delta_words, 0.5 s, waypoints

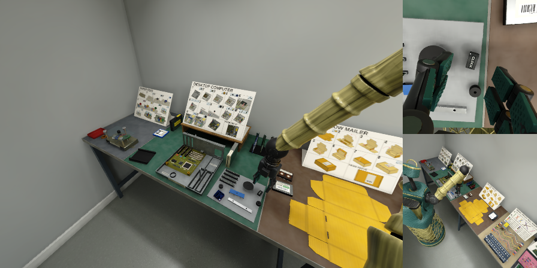R 307 628 467, -1 100 1, 69 1 -72, 55. Base. Head -10 35. Camera 727, 0 57 82, 100 0 0

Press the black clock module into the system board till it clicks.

R right 4 down 2 near 1 tipaway 0 B500500500 E501500
